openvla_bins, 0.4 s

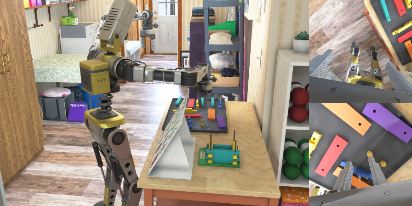R 284 0 1993, 3 94 33, 65 23 -72, 34. L -42 -362 2191, 3 94 34, 57 26 -78, 110. Base. Camera 797, -3 -94 -34

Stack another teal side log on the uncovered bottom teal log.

104 109 215 127 92 116 78 128 128 128 128 128 128 255 128 128 128
